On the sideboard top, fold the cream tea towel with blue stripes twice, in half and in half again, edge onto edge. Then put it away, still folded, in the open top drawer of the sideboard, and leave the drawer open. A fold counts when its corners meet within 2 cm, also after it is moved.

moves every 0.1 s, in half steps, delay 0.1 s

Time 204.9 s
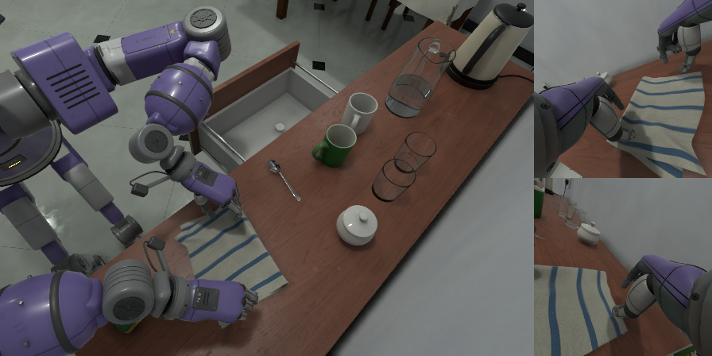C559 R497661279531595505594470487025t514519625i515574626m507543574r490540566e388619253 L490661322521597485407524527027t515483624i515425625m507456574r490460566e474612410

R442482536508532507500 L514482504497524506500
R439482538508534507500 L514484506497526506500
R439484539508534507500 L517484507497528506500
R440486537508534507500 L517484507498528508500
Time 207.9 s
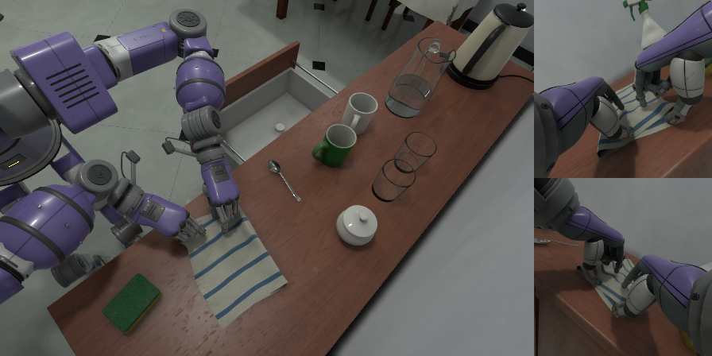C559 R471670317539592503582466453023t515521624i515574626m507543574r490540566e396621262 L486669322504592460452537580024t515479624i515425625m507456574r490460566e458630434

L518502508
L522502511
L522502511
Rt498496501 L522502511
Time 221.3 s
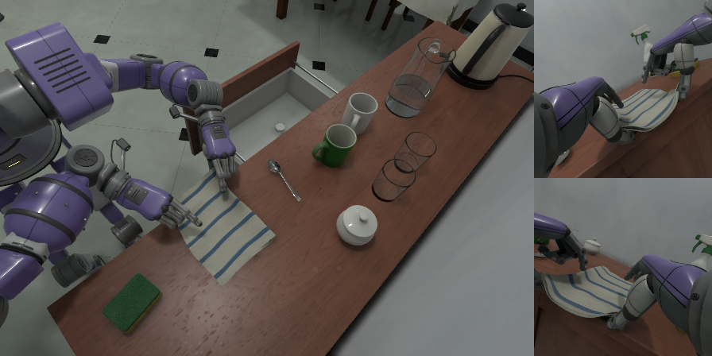C559 R466666322554584495571451449059t515496624i515598626m506543574r490540566e399630266 L483667346509582443461555574034t514487624i515420625m507456574r490460566e422668440

hold
R500500500
hold
hold
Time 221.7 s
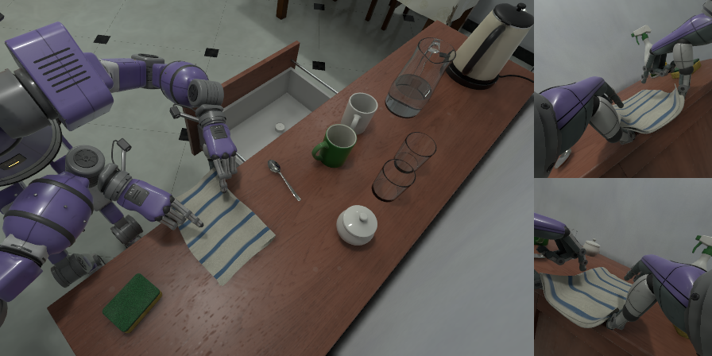C559 R466665322554584495571451449059t515496624i515598626m506543574r490540566e399630266 L484667346509582443461555574034t514487624i515420625m507456574r490460566e423668440

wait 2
R498500501502500499500t500506500i500496500 L499500503t500495500i500505500
R497502504504500498500t500512500i500490500e500494496 L498502505
R497504504504498498500t500512500i500490500e501490502 L497504506i500505500
R496504505504498498500t500512500i500491499e500490500 L496504505t500496500i500504500
R496504505504500498500t500511500i500491500e501496502 L497502504t500496500i500504500
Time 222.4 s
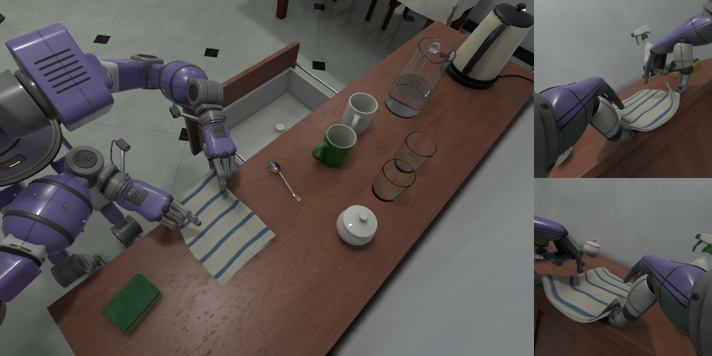C559 R466666323555583497571451449043t515508624i515588626m506543574r490540566e399628265 L483667347509582443461555574027t515483624i515425625m507456574r490460566e421668440

R496504505504500498500t500511500i500490500e501494497 L497504504i500504500
R497504504505500497500t500509500i500488500e501494502 L498504505t500496500i500504500
R497504504t500509500i500488500e501490497 L497502506t500496500i500504500
R496504505504498498500t500508500i500488500e500490500 L498502505t500496500i500504500
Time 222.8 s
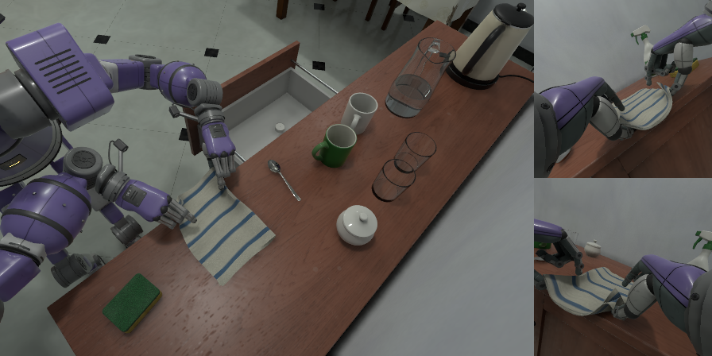C559 R465667324557582500570452447022t515521625i515573626m506543574r490540566e399627265 L482668348509582443461555574020t515478624i515430625m507456574r490460566e420669440

R496504505504498498500t500507500i500494500e500492500 L497502504t500496500i500504500
R496504505505500497500t500503500i500496500e501492502 L497502504t500496500i500504500
R496504505506500499500i500496499e502494504 L496504505t500496500i500504500
R496502505t500505498i501491498m500500499r500500499e502492504 L497504506t500496500i500504500
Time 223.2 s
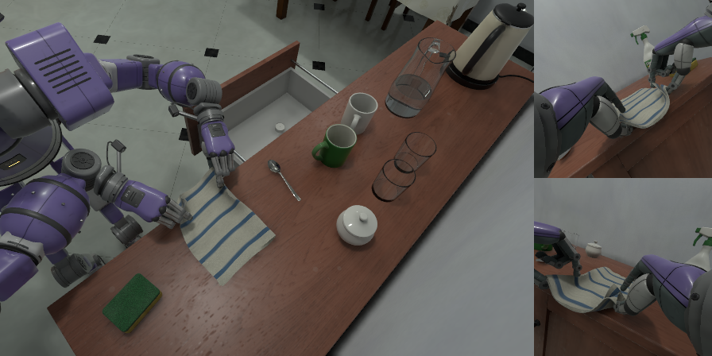C559 R464667325558581503570452446013t515527625i515567626m507543574r490540566e399626266 L482669349509582443461555574014t515474624i515434625m507456574r490460566e419669440

R497504504504498498500t500502500i500499500m500501500r500501500e501490502 L498502505t500496500i500504500
R496504505e502492504 L498502505t500496500i500504500
R496504505r500500501e503498505 L497504504t500496500i500504500
R496502505t500499500e503498505 L497504504t500496500i500505500
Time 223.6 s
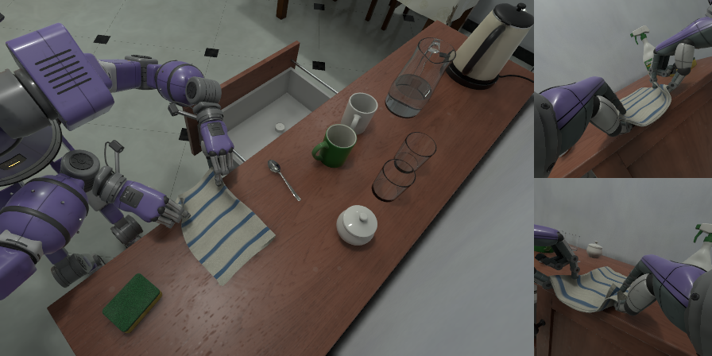C559 R463668326559581505570453446010t515529624i515564626m507544574r490541566e399624266 L481669350509582443461555574006t515469624i515439625m507456574r490460566e417670441

R496504505i500501500e503500505 L497504504t500496500i501505500
R495504503e503498505 Lt500496500i501505500
R495504503 Lt500496500i501505500
R495502503 Lt500495500i500505500
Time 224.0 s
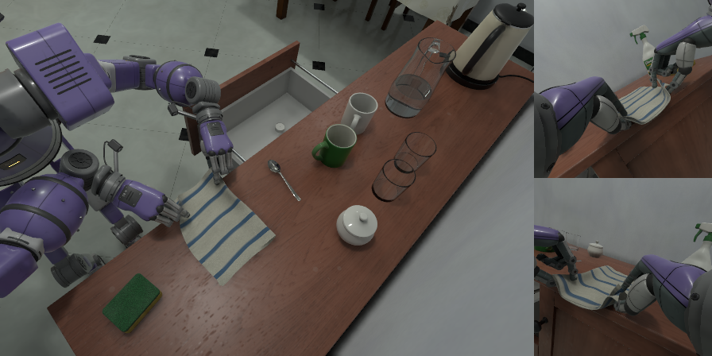C559 R463669327559581505570453446011t515528624i515565626m507544574r490540566e400624267 L481670351509582443461555574000t515465624i516444626m507456574r490460566e416670441

R496502505 Lt500495500i500505500
R497502504 Lt500495500i501505499
R496502502 Lt500494500i501507498
R498502501 Lt500493499i500503499
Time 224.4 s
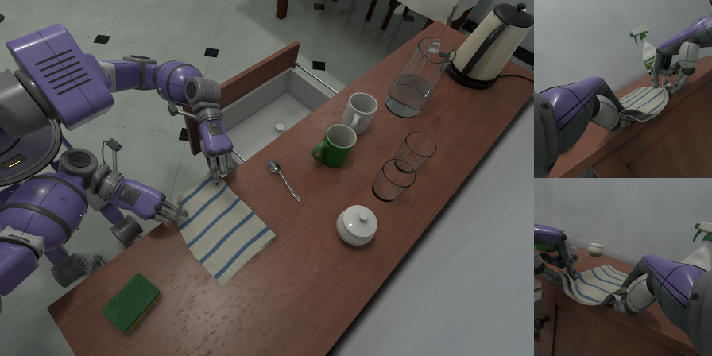C559 R462669327559581505570453446011t515528624i515565626m507544574r490540566e400624267 L481670351509582443461555574000t515463626i517447626m507456574r490460566e416670441

Lt500491497i501507498
Lt501486495i502512496m500500497r500500497
Lt502484494i503515495
Lm500500497
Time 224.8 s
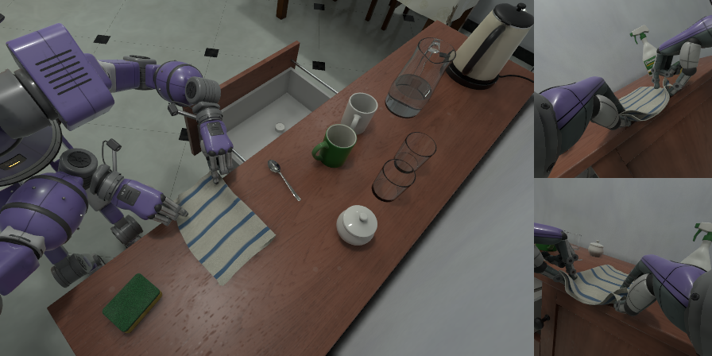C559 R462669327559581505570453446011t515528624i515565626m507544574r490540566e400624267 L481670351509582443461555574000t516463626i518448626m507456571r490460563e416670440

Lm500500497r500500497
Lm500500497
Rt500503500i500497500 Lm500500497r500500497
R498500501t500505500i500495500 Lm500500497r500499497
